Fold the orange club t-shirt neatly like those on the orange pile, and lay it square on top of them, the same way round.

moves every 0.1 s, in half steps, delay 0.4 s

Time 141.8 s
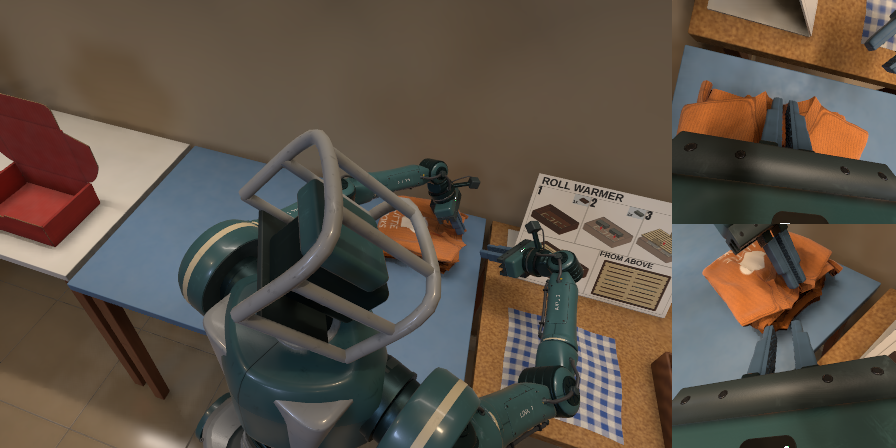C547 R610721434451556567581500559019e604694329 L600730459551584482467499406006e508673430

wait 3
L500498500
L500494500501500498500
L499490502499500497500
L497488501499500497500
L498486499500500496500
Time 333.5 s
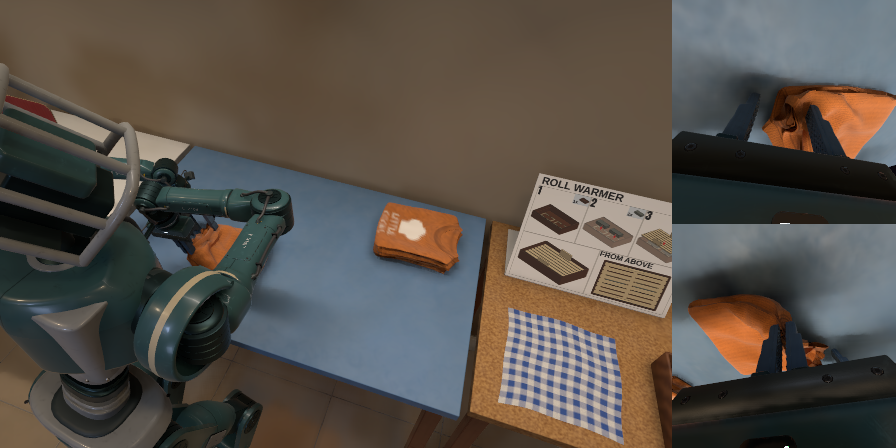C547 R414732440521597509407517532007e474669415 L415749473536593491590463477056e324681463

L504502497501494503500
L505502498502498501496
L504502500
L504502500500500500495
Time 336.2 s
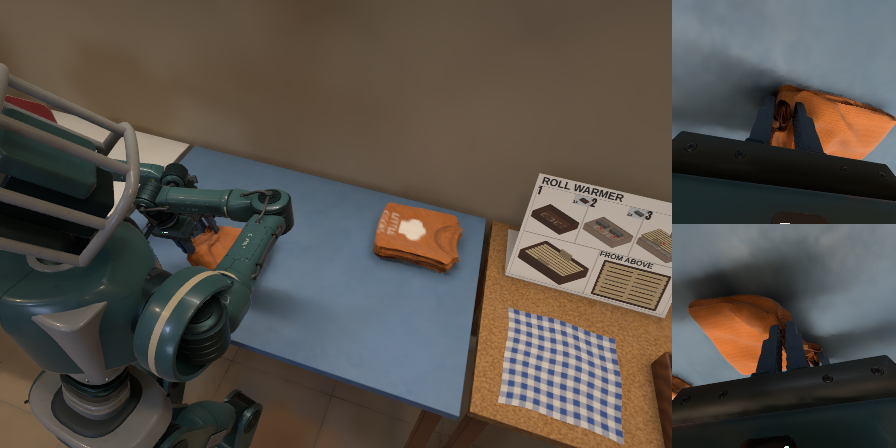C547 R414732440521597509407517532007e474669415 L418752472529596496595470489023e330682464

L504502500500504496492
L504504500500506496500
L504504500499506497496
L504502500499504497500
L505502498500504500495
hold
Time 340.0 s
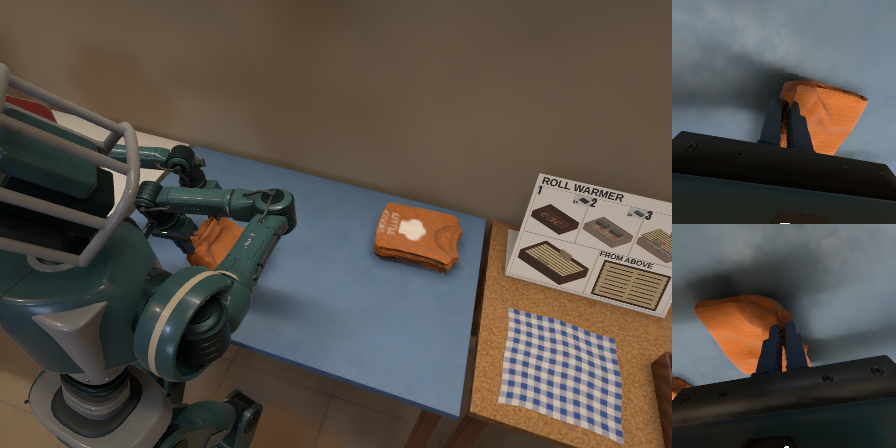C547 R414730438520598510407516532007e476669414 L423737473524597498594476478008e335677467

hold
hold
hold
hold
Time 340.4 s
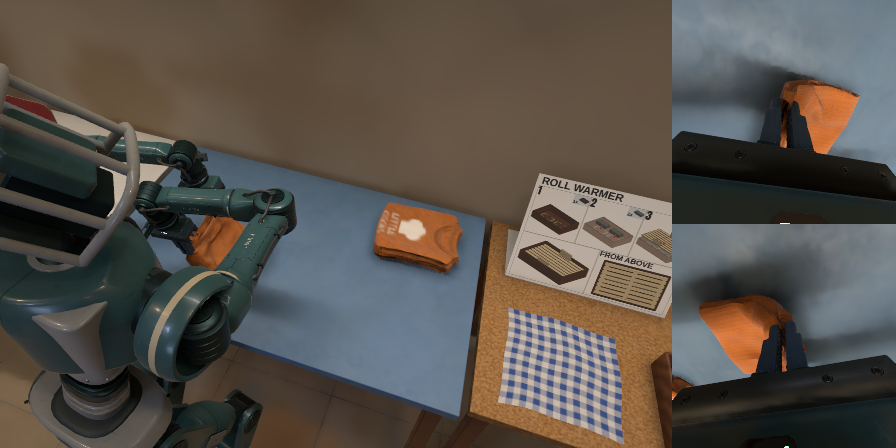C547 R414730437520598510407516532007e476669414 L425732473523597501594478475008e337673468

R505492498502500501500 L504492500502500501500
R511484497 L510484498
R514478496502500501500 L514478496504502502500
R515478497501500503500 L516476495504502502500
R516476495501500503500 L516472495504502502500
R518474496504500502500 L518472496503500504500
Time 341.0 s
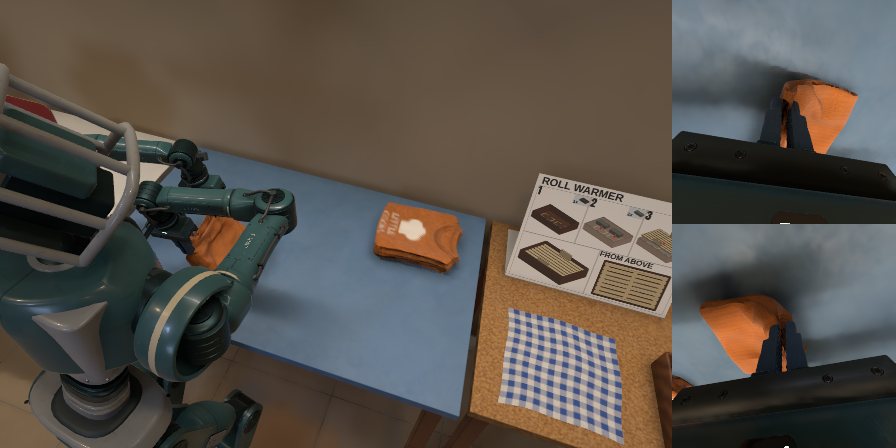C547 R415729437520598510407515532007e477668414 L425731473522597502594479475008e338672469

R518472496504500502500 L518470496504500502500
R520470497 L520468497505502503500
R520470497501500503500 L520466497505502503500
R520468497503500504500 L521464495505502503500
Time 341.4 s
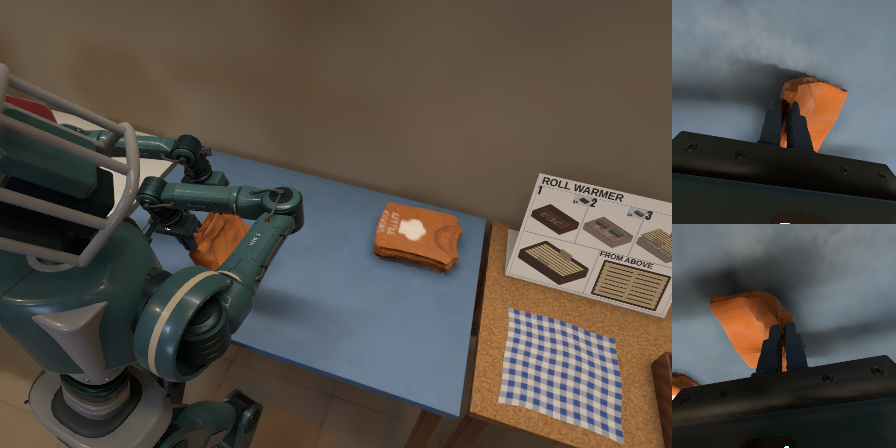C547 R418724436518598511406513532007e481666413 L428726472521598504594480473008e342670469

R522466496504500505500 L521464495
R524464497505500503500 L522464496504502505500
R524462497505500503500 L524462497505502503500
R524460497506500506500 L527460496507502504500
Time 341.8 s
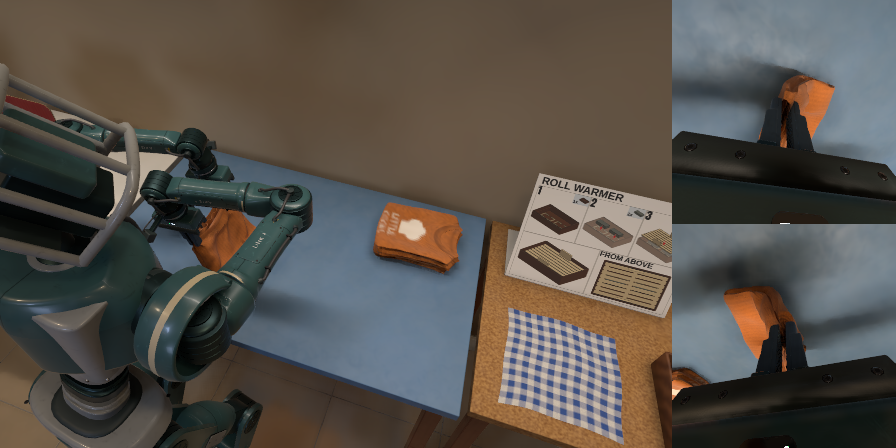C547 R422718436516598513406511532007e486662411 L433720471519598507595483472008e347667470

R529460497508500506500 L527458496507500504500
R530458498508500506500 L529456497508502502500
R528456499508500506500 L528456499508502502500
R524458502508500506500 L524458502507502504500
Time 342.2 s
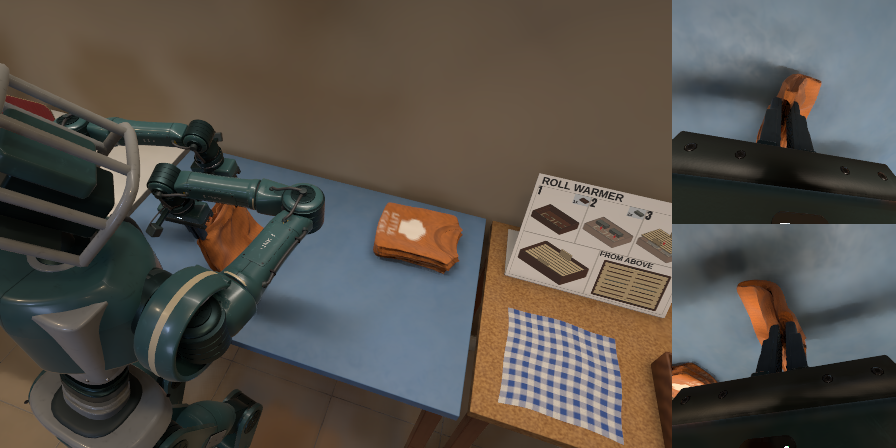C547 R427710435513598517406507532007e492659407 L437712470517598510595486470008e353662470

R522460505508500506500 L520460504507502504500
R519460508508500506500 L517460507508502502500
R511462513508500506500 L512460511506500501500
R508464518511500506500 L509462516506500501500
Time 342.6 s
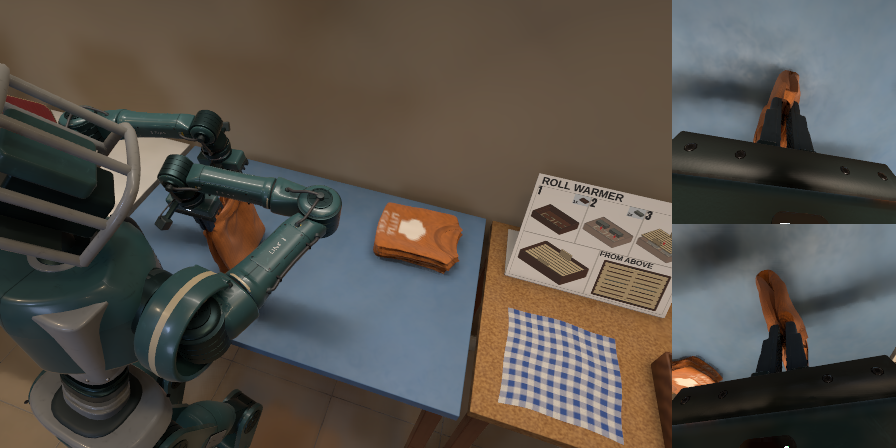C547 R433701434508597522405501533007e500655402 L443703470516598515594490469008e360657470

R510464524511502506500 L509464525509500500500
R510464528511502506500 L510464528509500500500
R510464532511502506500 L510464532508500502500
R513466536511502506500 L513466536508500502500
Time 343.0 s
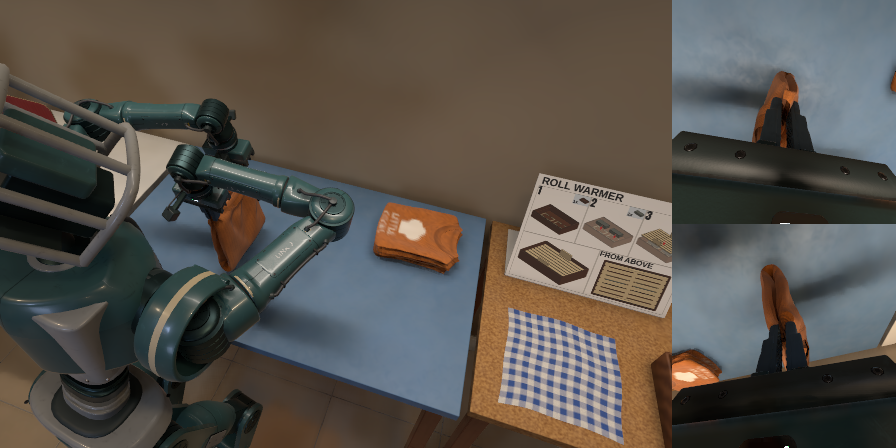C547 R436693436504596528406494532006e505652397 L447694471514597519594493468008e365652468

R513470539511500506500 L513470539509500500500
R512472541511500506500 L513474539507500499500
R511476540511502506500 L512478538507500499500
R512482538511502506500 L512480538507500499500
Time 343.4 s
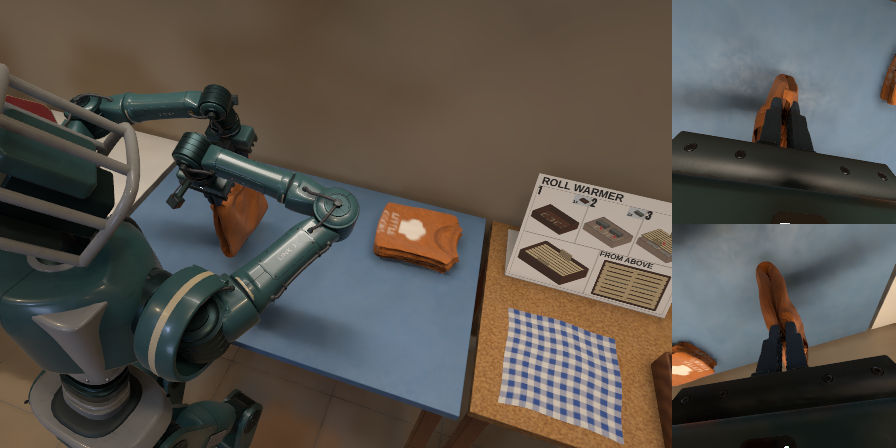C547 R438685442500593536406488533006e507650395 L449686477513596525594495467008e368647467

R510486537509500505500 L513484536507500499500
R510488537508500506500 L513488536506500501500
R507488538508502506500 L510490537506500501500
R510490537506502506500 L510490537505500498500
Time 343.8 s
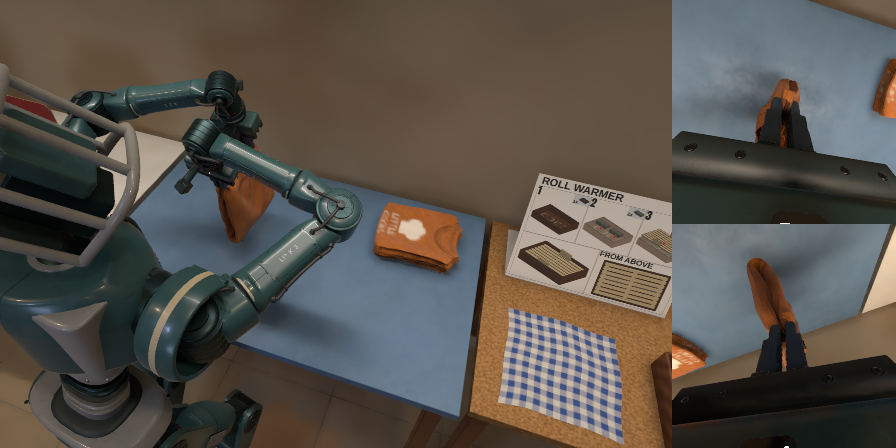C547 R441679450497591542407482532006e508650394 L452681485513595530594497467008e371644466

R507492538507502504500 L507490538505500498500
R505492537507502504500 L505490537505500498500
R505492537507500504500 L506492535505500498500
R506492535507500504500 L506494535504500500500
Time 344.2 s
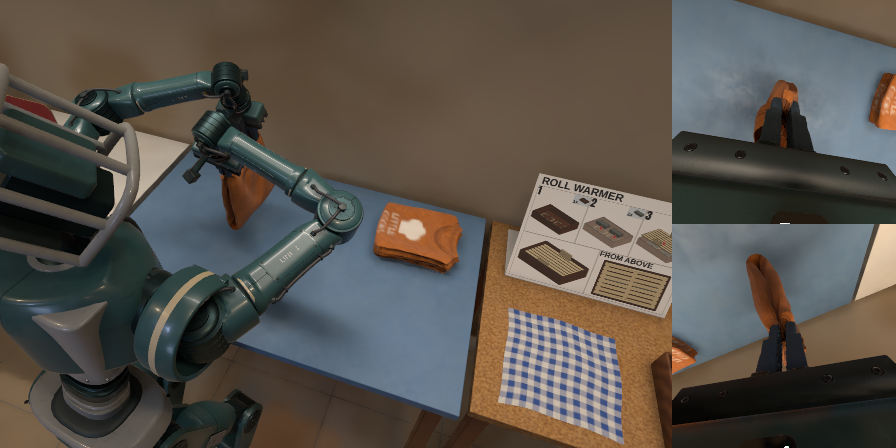C547 R443677458493588548408476532006e508651394 L454678493513593534594499467008e375643464

R505494534506502506500 L505496537504500500500
R503496533504502505500 L505496534504500500500
R504496531505500503500 L504496531504500500500
R505498530505500503500 L503496529505500498500
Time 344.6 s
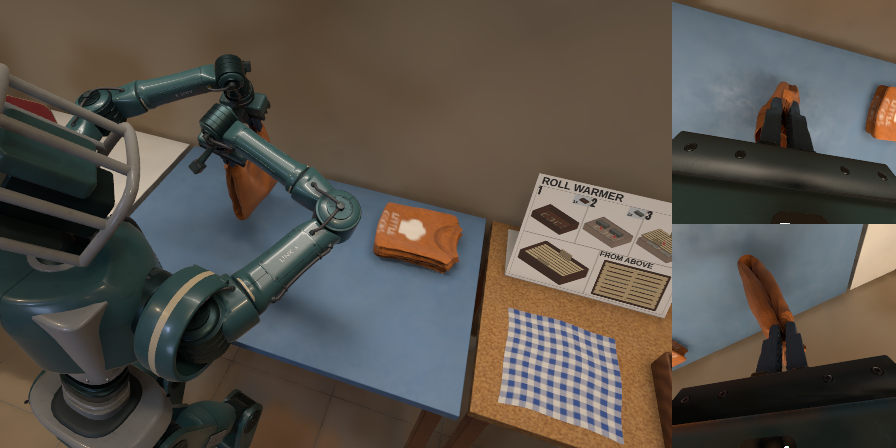C547 R445675466491585551409472531006e507651395 L456676501514592537594499467008e377642463

R504498527505502503500 L504498527
R503498524 L503500524503500499500
R501500514502500501500 L503500515
hold
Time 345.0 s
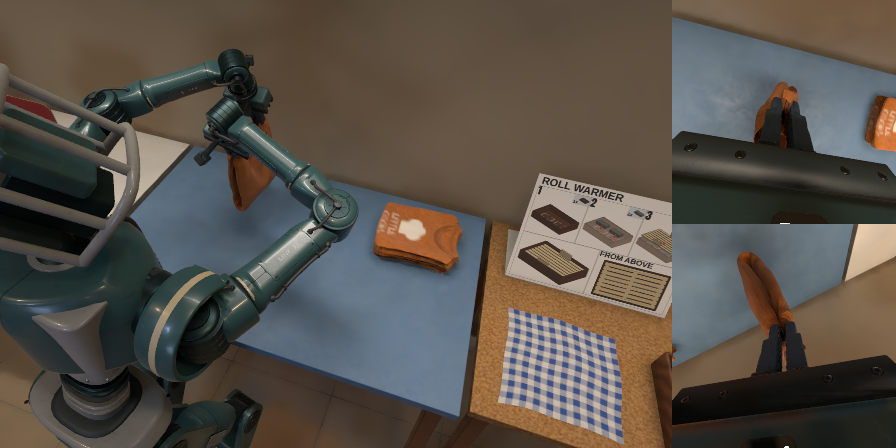C547 R446674473489583555410468531006e506652396 L457675508514591539595500467008e380642462

R500498500502500501500
hold
hold
hold
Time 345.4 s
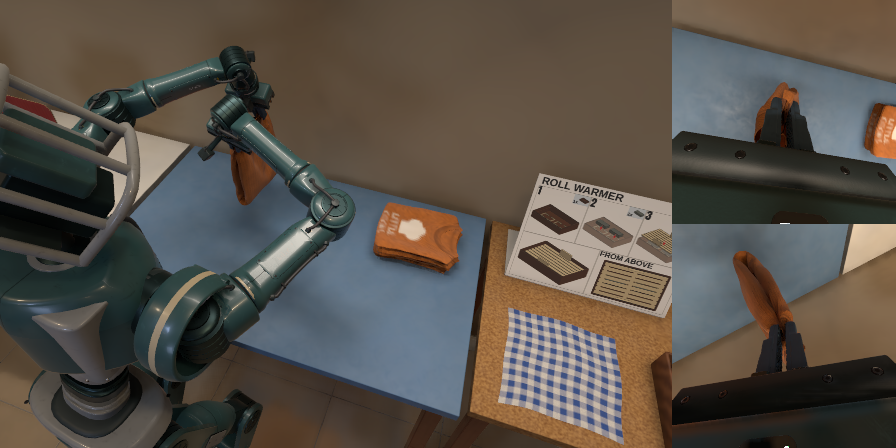C547 R447674478489582557411466531006e505653397 L457675513514590541595500467008e382643461

hold
hold
hold
hold
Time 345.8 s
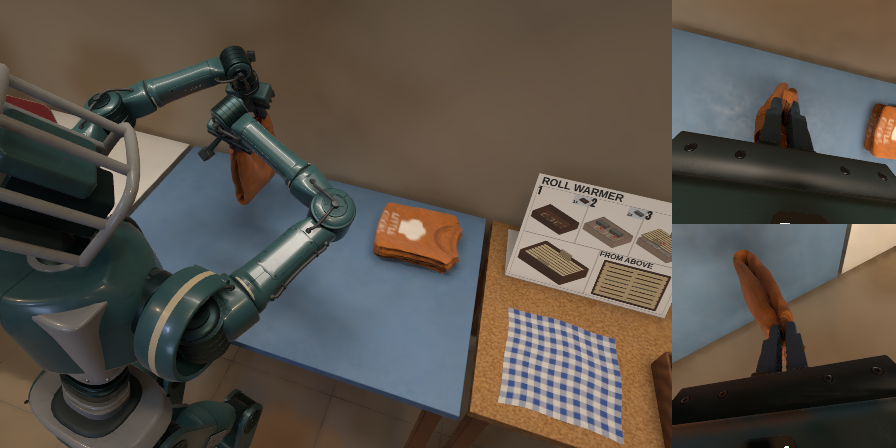C547 R447674478488581557411466531006e505653397 L457675513514590541595500467008e382643461

hold
hold
hold
B500499500
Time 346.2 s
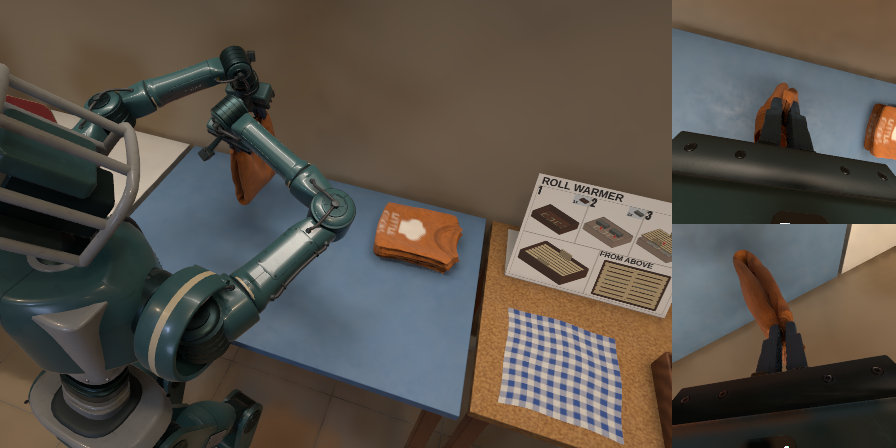C547 R447674478488581557411466531006e505653397 L457675513515590541595500468008e382643461

B501496500
R501500498 B502492500
B502488500
B502484500
B503481500
R500500500 B504478500
B505475500
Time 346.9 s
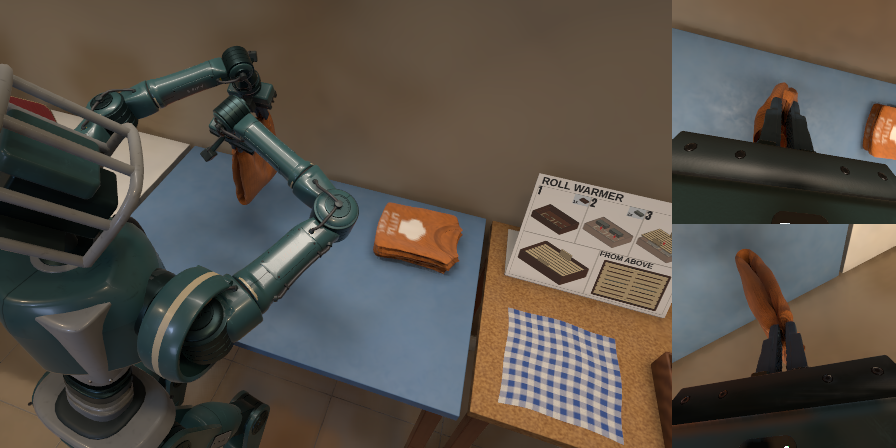C547 R449674477489581557411466531006e506653397 L459675513515590541595500468008e384643460

B505472500
B506469500
B506467500
B507465500
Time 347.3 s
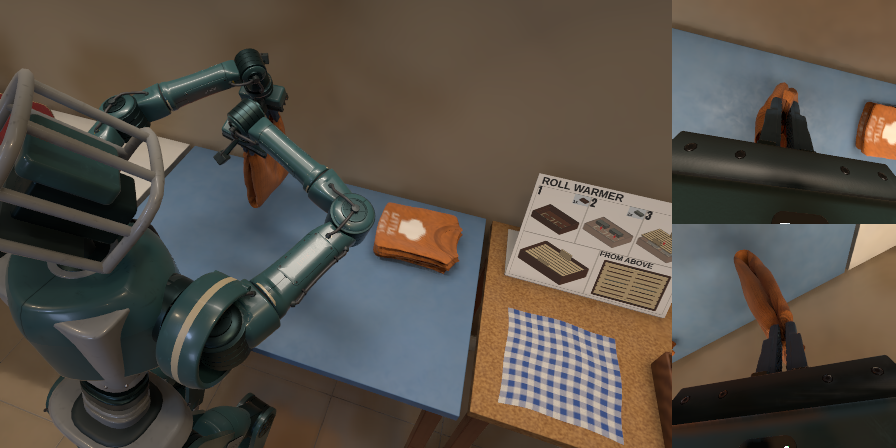C547 R457674474489581557411466531006e514653394 L467675510515590541595500468008e391643458

B507463500
B507462500
B507461500
B507461500
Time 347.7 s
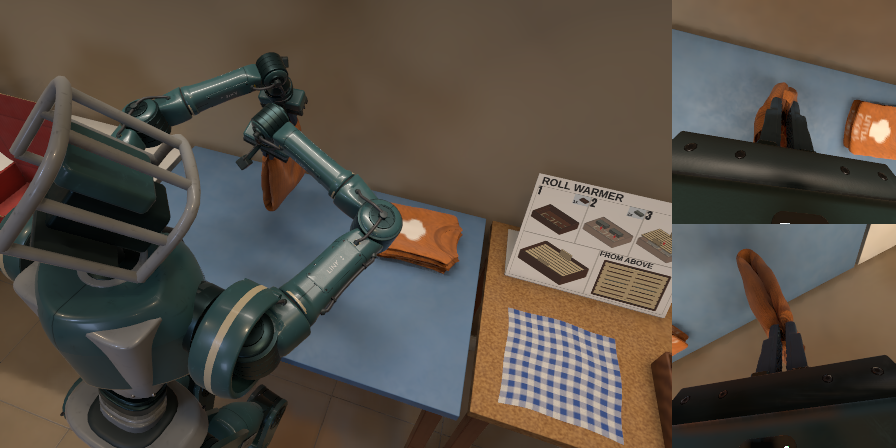C547 R470674471489581557411466531006e526653391 L481675506515590541595500468008e404643454

B507460500
B507460500
B507460500
B507461500
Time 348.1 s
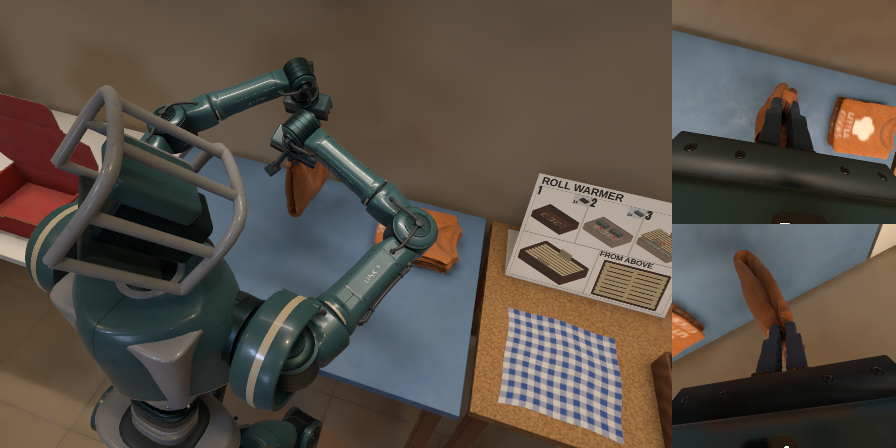C547 R486674466489581557411466531006e542653386 L496675501515590541595500467008e419643450

B507463500
B507465500
B506466500
B506468501
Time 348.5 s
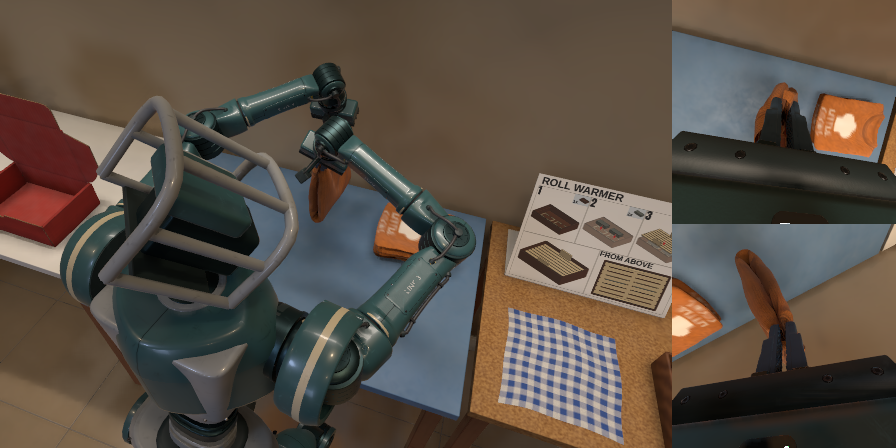C547 R502674461488581557411466531006e558653381 L513675496514590541595500467008e436643445

B505471501
B505474500
B504476499
B504479500
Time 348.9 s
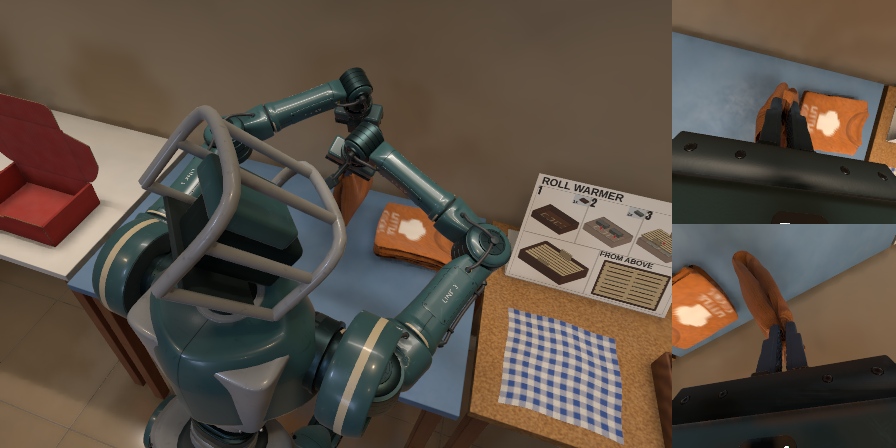C547 R517674457488581557411466531006e573653377 L527675492514590541595500468008e451643440

B503483500
B502487500
B502491500
B501494500
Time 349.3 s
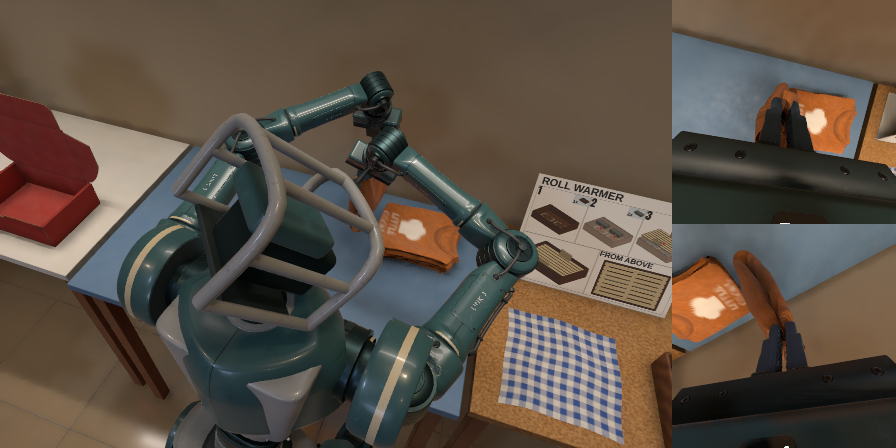C547 R527674453488581557411466531006e584653373 L538675489514590541595500468008e462643437

hold
hold
hold
hold
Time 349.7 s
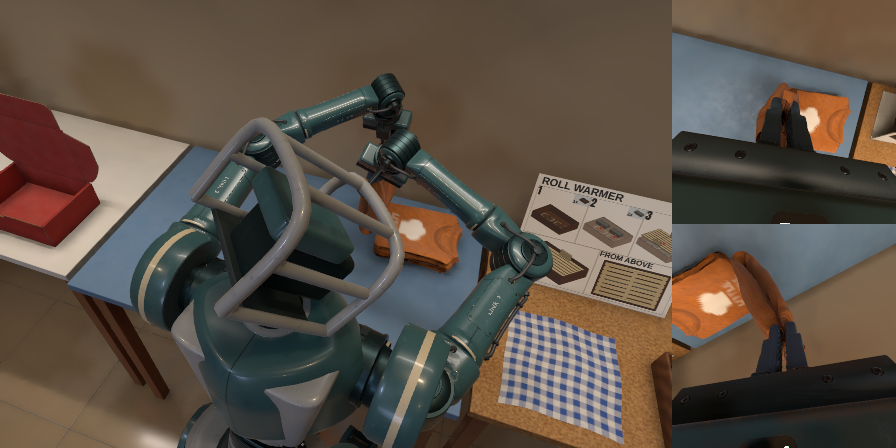C547 R532674452488581557411466530006e590653372 L543675487514590541595500468008e468643435

hold
hold
hold
hold
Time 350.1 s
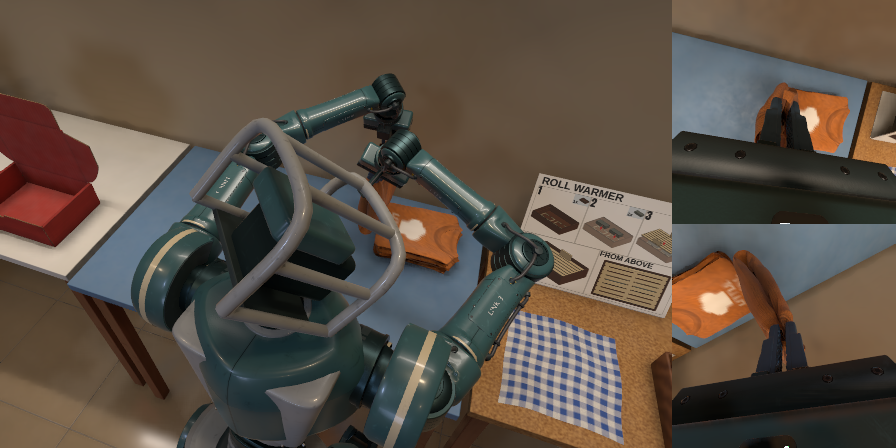C547 R532674452488581557411466531006e591653371 L543675487514590541595500468008e468643435

hold
R495500502 L494500503 B500500498
R488500505500498500500 L486500506500498500500 B500499495
R486500506500496500500 L481500506500496500500 B500499493
R492500502 L486500504 B500499494
R495500502
R495500502 L495500502 B500500498
R494500503 L491500504 B500500497
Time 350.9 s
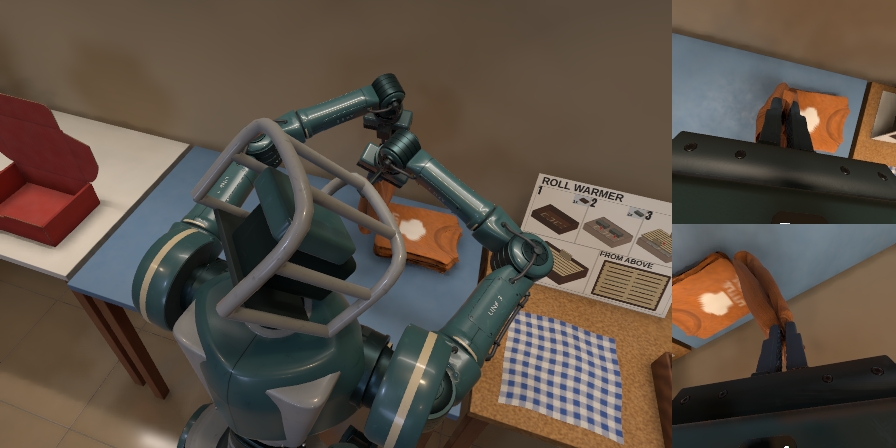C547 R532674452489581557411466531006e590653371 L543675487515590541595500467008e468643436

R491498504500498500500 L488500505500498500500 B500500496
R488498505 L486500506500496500500 B501499494
R484500505500496500500 L481500506 B501499492
R481500506500496500500 L477500508500496500500 B500498491
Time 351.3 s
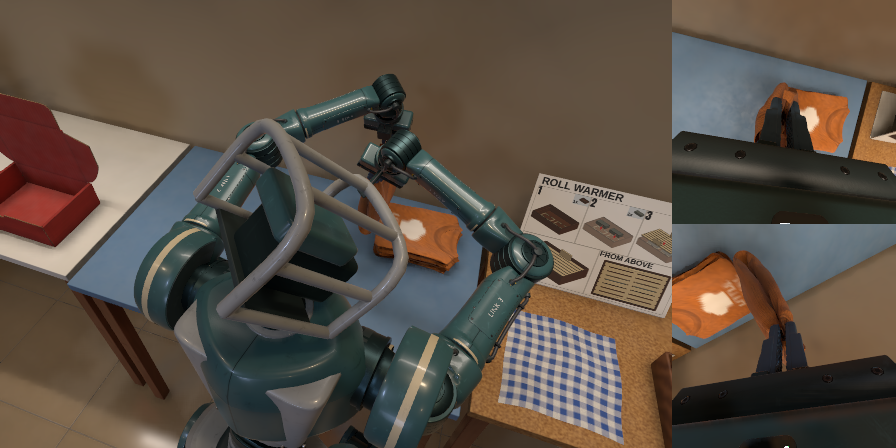C547 R532674452488581557411466531006e590653371 L543675487515590541595500467008e467643436

R480500508500496500500 L474498511500496500500 B500498490
R477498508502496501500 L469498511500496500500 B500498488
R475500509502494501500 L468500513500496500500 B501499487
R472502510500494500500 L466500513500494500500 B501498486
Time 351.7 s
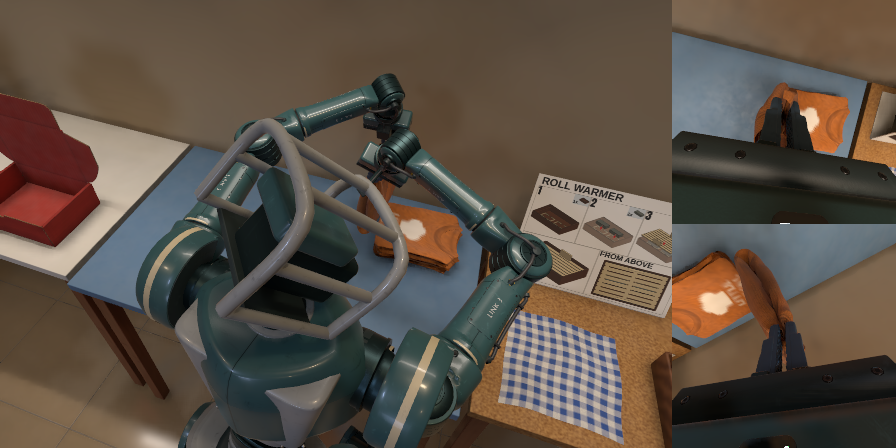C547 R532674452489581557411466531006e589652370 L543675487515590541595499468008e467643438

R469500511500494500500 L461500513500494500500 B500498485
R467500512500494500500 L461500513502494501500 B500498484
R467498512500494500500 L459498512502494501500 B500498484
R466500513500492500500 L458498516500492500500 B501497483
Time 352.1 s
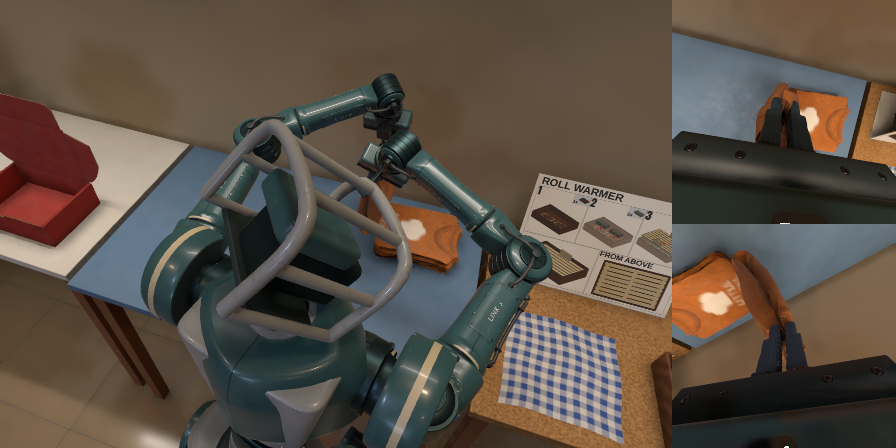C547 R532674452488581557411466530006e589652369 L543675487515590541595499467008e466643440

R466500513500492500500 L455500517499492502500 B501497483
R467500512500492500500 L456500515499494502500 B501497482
R464498513502492501500 L455500517500494500500 B500498482
R461498513502494501500 L455500517500492500500 B500498482
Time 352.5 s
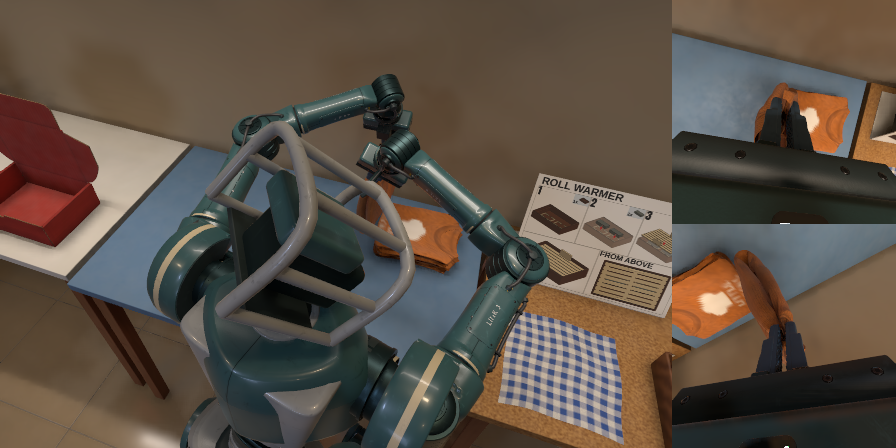C547 R532674452489581557411466531006e587652368 L543675487515590542595500467008e465643443

R463498514500494500500 L455500517500492500500 B500497482
R464500513500492500500 L455500517500492500500 B501497482
R467500512500492500500 L456500515500494500500 B501497482
R467500512500494500500 L458500514500494500500 B501498483
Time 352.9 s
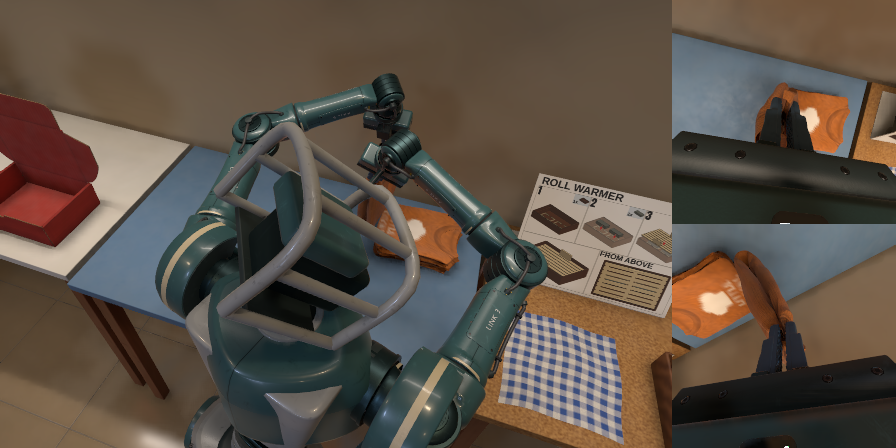C547 R532674452488581557411466530006e585651365 L543675487515590541595500467008e464644446

R467500512500494500500 L458500514500494500500 B500498484
R469500511502494501500 L460498515500494500500 B500498484
R471500512502494501500 L463498514500494500500 B500498485
R472500510500494500500 L467500512499494502500 B501498486
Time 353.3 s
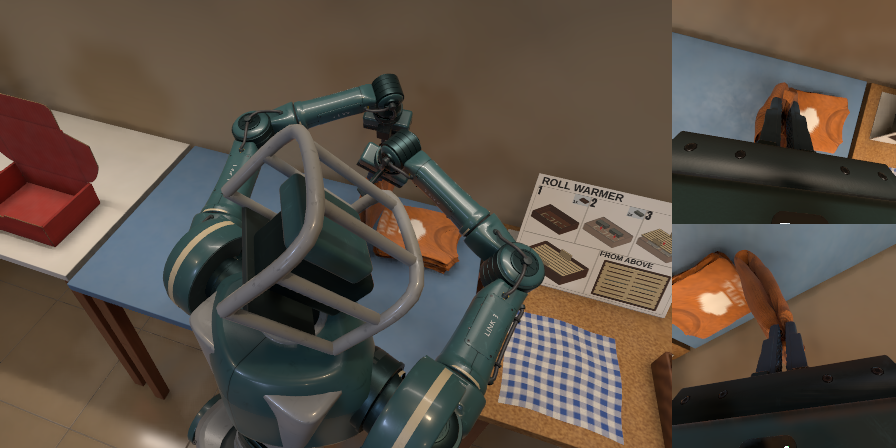C547 R532674452488581557411466530006e583651363 L543675487515590541595499468008e464644449

R474498511500494500500 L469502511499494502500 B501498487
R477498508 L472500510 B501498489
R481500506500496500500 L475500509502496501500 B500498490
R481500506 L477498508 B500499491
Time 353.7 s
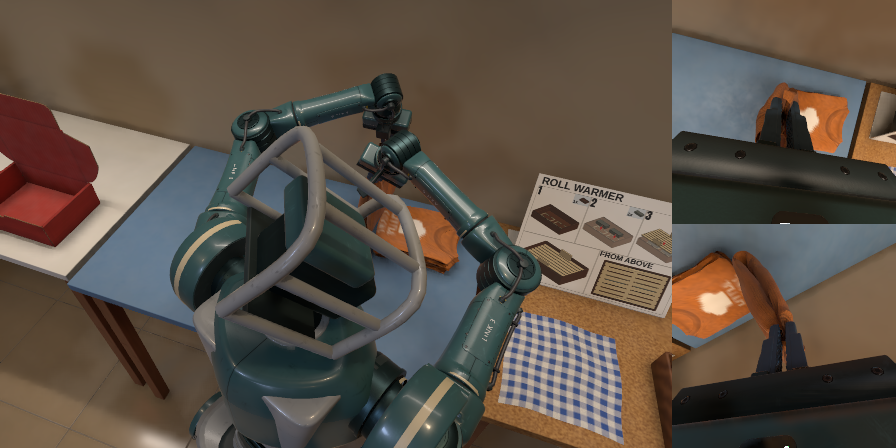C547 R532674452488581557411466530006e581651362 L543675487515590541595499468008e463645450

R484500505500496500500 L482500508500496500500 B500499492
R490500506 L486500506 B500499494
R494500503 L489502503 B500499496
R495498502 B500500498
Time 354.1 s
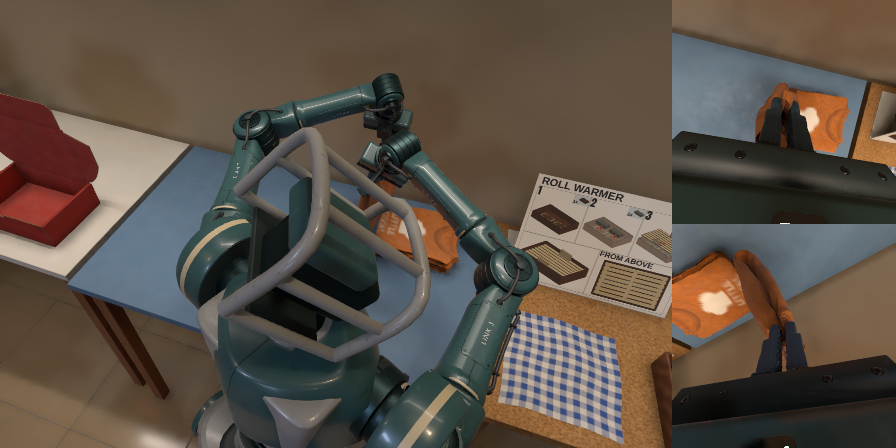C547 R533674452489581557411466531006e579650360 L543675487514590541595500468008e464645452

hold
L499500502
hold
R501500498
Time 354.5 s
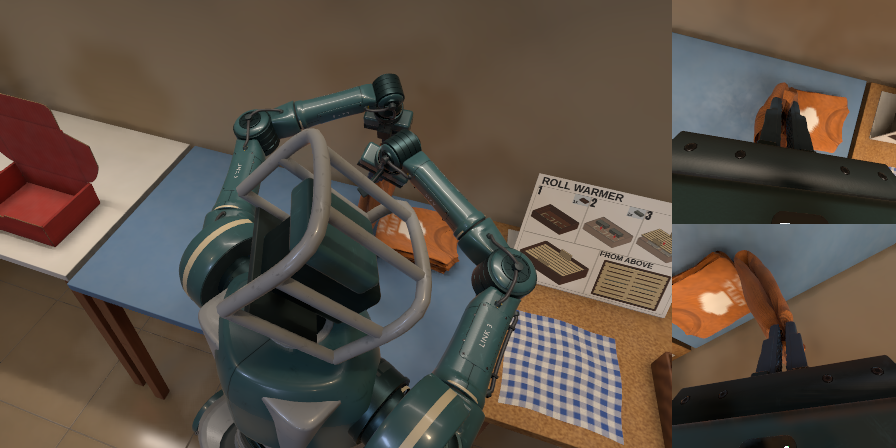C547 R533674452489581557411466531006e578650360 L543675487515590541595500467008e464646452

hold
hold
hold
hold
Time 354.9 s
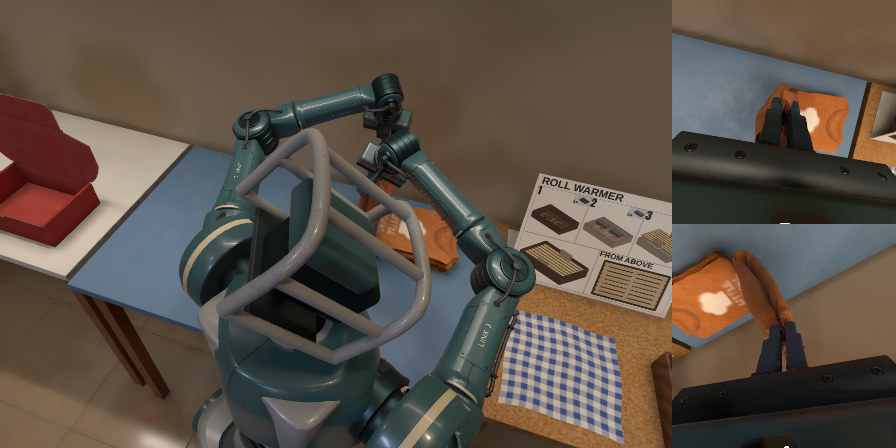C547 R532674452489581557411466531006e578650360 L543675487515590541595500467008e464646452

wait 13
R504504505 L504504505
R508510511503500499500 L509510509503500499500
R511516513 L511516513
R513516514503502499500 L511518513504500500500
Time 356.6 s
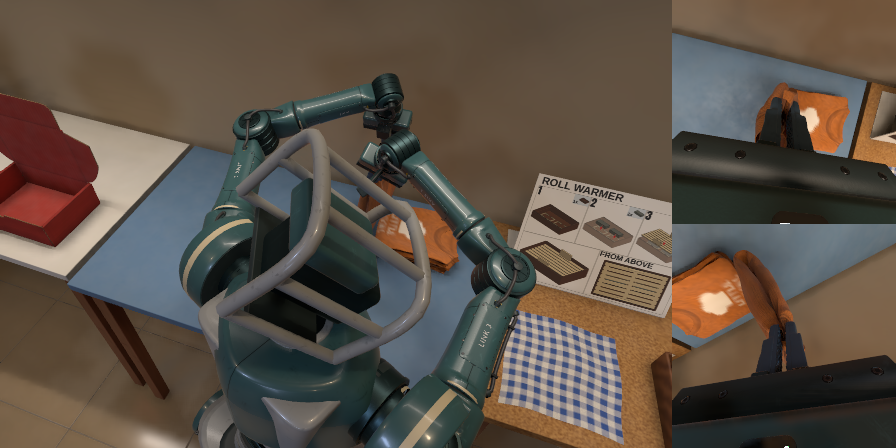C547 R532674452489581557411466531006e578650360 L543675487515590541595500467008e464646452

R514518512503502499500 L512520511504500500500
R513522509504502500500 L515522510505500498500
R514526508 L514526508
R513528505504500500500 L514528503503500499500
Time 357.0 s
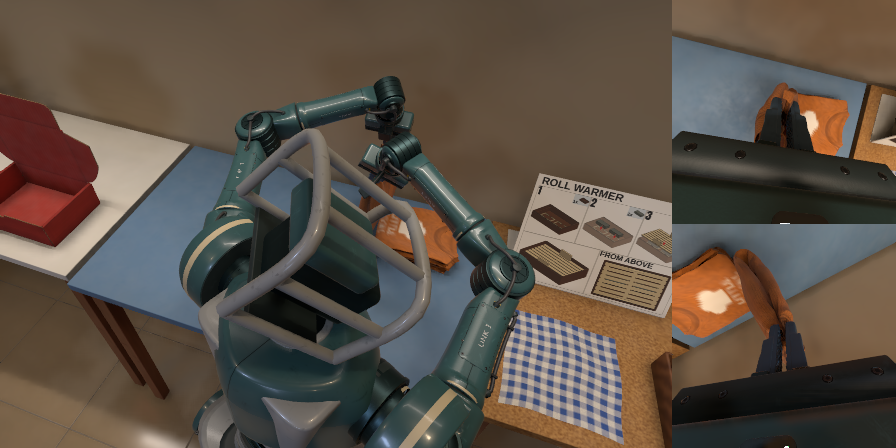C547 R534676454489581558411466530006e578651360 L545677489515589542595500467008e465647452

R514528503505502498500 L515528501
R516530500 L516530500503500499500
R515530497503500499500 L516528500
R517526498503500499500 L517526498
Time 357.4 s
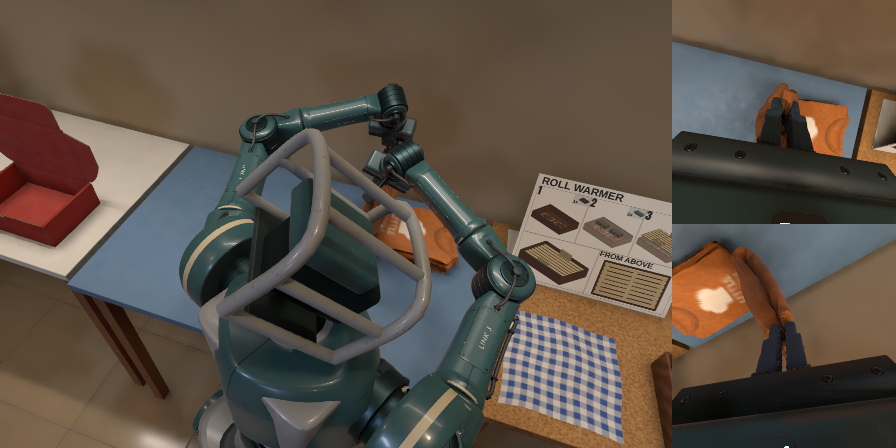C547 R537681456490579560411466531006e579654359 L547682491515588545595500468008e467649452

R518524496 L519524494
R521520495 L520520492503500499500
R520518492 L519518494
R520516492 L519516494
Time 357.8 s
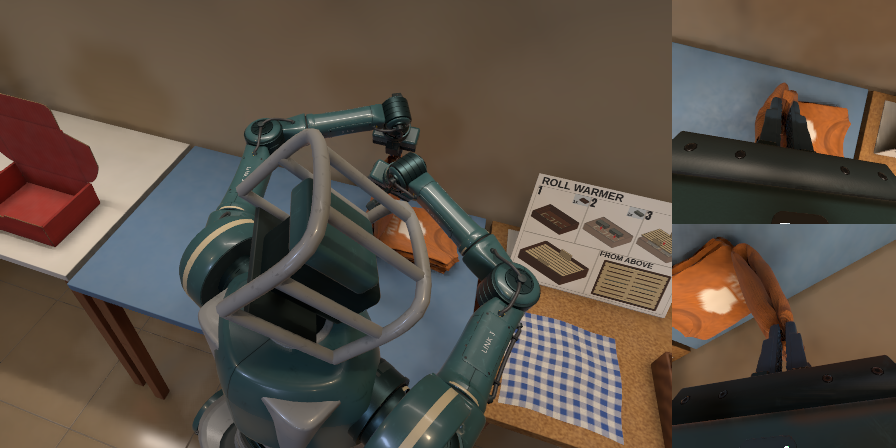C547 R540687456491578562411466530006e582658358 L551689491516587546595500468008e469651452

R516514495503500499500 L519514494
R515512497 L516510495
R509506496
L503502499
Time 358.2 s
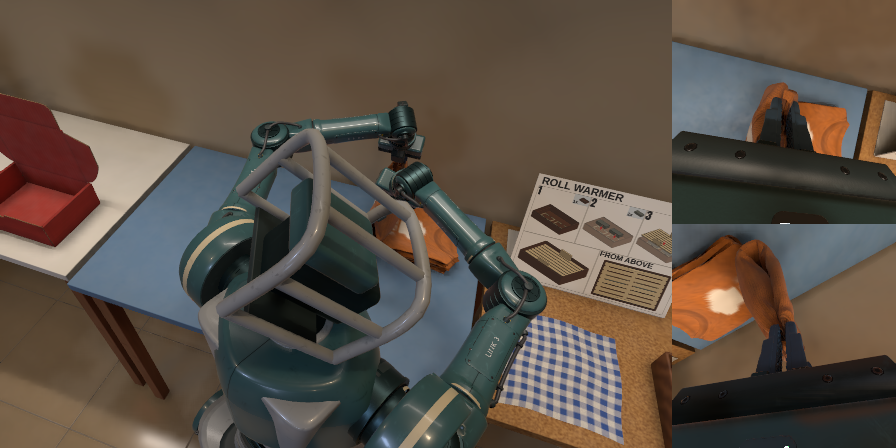C547 R545691454492578563411466530006e585660356 L555693490516587547595500468008e472653452

R500500500
hold
hold
hold
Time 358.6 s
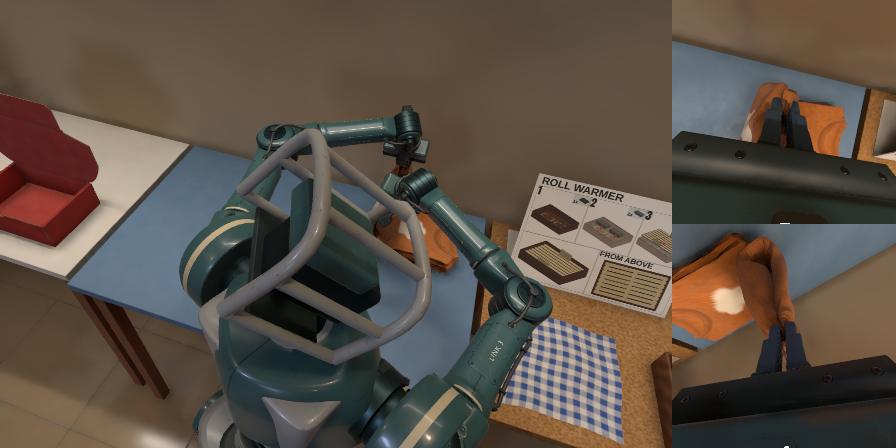C547 R547693454492577564411466530006e587662354 L558695489516587547595500468008e475654451

hold
R506502494 L506500494
R512504486 L511504488503500499500
R519506481502502501500 L518506483
R521508482 L521508482503500499500
R525510484503502499500 L525510484
R527512487 L528514485
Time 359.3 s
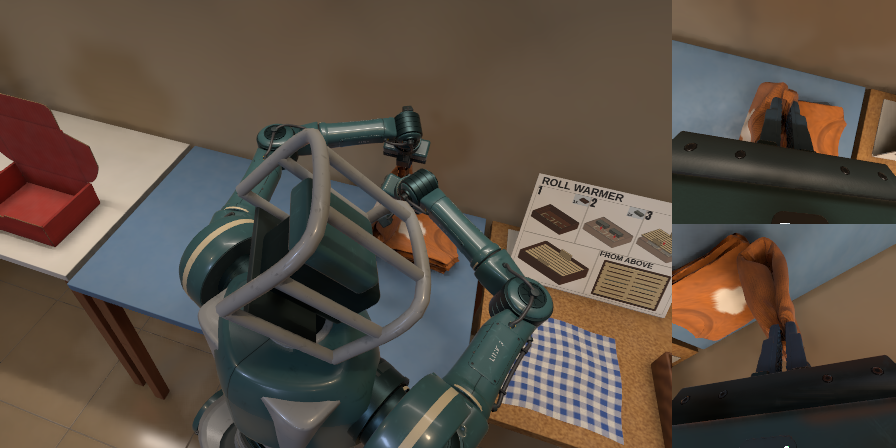C547 R548694453492577564411466530006e588662353 L558695488516587547595500468008e475654451

R530516491503500499500 L531518489503500499500
R532520490503500499500 L531520489
R531522489503502499500 L532522492
R530524491503502499500 L532524492
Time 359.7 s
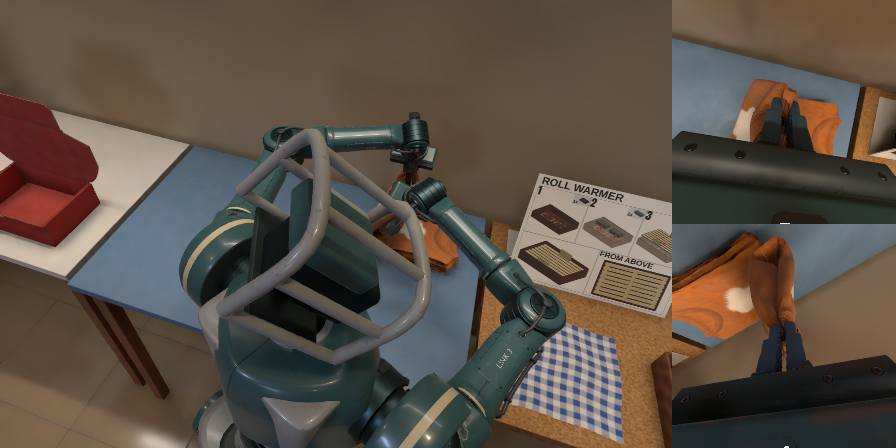C547 R553696449493576565411466531006e592663349 L563697485517586548595500468008e479655451

R531526494 L530526491503500499500
R528526494503500499500 L529526493
R526526493503502499500 L525524495503502499500
R523524494503502499500 L524524497503500499500
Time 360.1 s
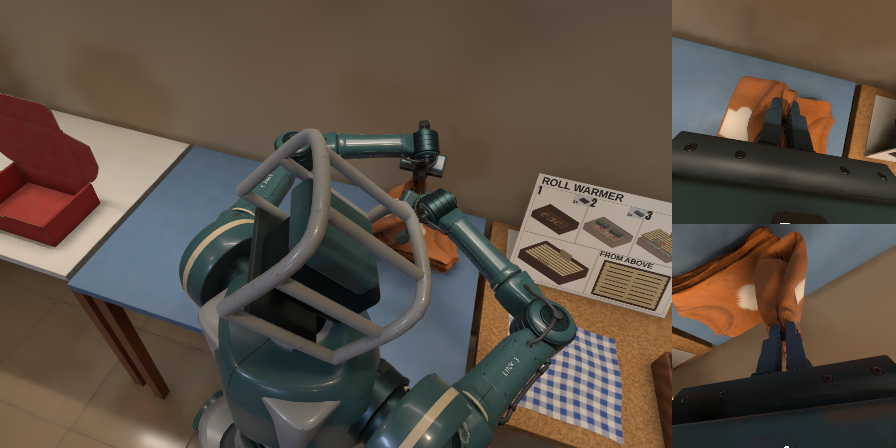C547 R559700447494575566411466531006e596666345 L570701483517585549595500468008e485656449

R522522498503500499500 L522524496503500499500
R521524500503500499500 L520524497503500499500
R516522500 L514522499503500499500
R513518498503502499500 L512518499503500499500
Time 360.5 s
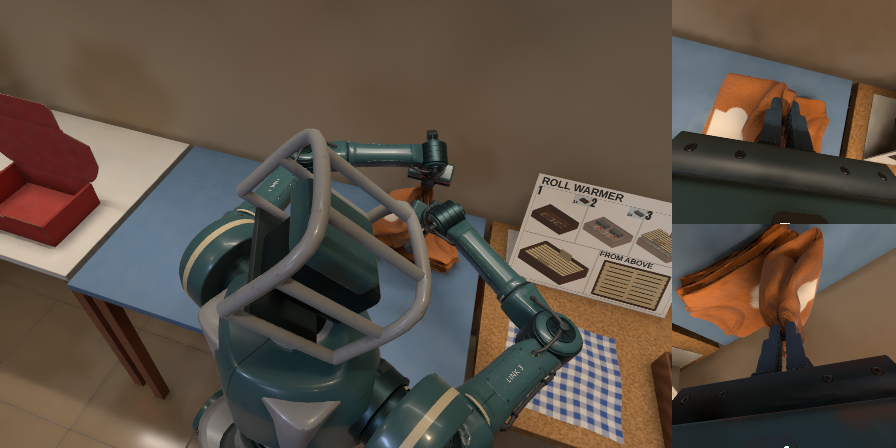C547 R565705446495574568411466531006e599670341 L575707481518584551595500467008e490659446

R507510499 L507510499
R503504499
hold
hold
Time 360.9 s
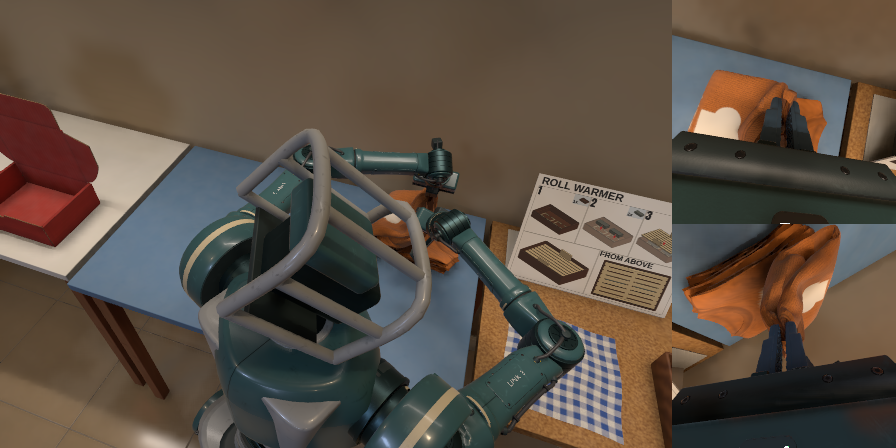C547 R569710446496572569411466531006e600672339 L579711481518583552595500468008e494662444

hold
hold
hold
R505504498 L506504501
R513510498 L512510499503500499500
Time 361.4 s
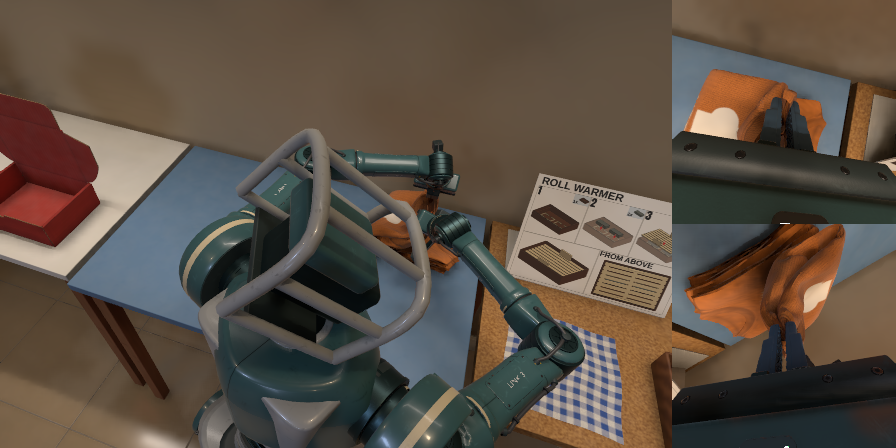C547 R570711445496572569411466531006e600673338 L580712481518583553595500468008e495662444

R517516498 L515518497
R517518498 L518520496
R518522496502500501500 L521522495503500499500
R521524495503500499500 L521524495
R522526496 L521526495503500499500
R522524496 L520526497503502499500
